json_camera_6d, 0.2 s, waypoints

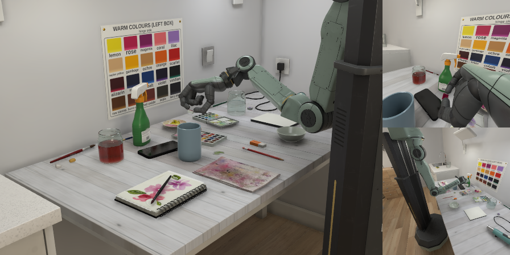R -3 -57 1566, -40 91 -13, -89 -35 31, 5, tips 22 38 129, 24 72 131, 8 53 80, -13 51 71. Base. Camera 557, -2 -95 -31
{"arm": {"position": [-0.003, -0.057, 1.566], "rotation": [-0.233, -0.241, -0.942, -0.885, -0.349, 0.308], "gripper": 0.005, "thumb": [0.022, 0.038, 0.129], "index": [0.024, 0.072, 0.131], "middle": [0.008, 0.053, 0.080], "ring": [-0.013, 0.051, 0.071]}, "base": [0.000, 0.000, 0.000]}

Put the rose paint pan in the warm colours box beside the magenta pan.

{"arm": {"position": [0.012, -0.038, 1.600], "rotation": [-0.398, -0.096, -0.912, -0.842, -0.357, 0.405], "gripper": 0.000, "thumb": [0.022, 0.040, 0.127], "index": [0.024, 0.069, 0.129], "middle": [0.008, 0.053, 0.080], "ring": [-0.013, 0.051, 0.071]}, "base": [0.000, 0.000, 0.000]}
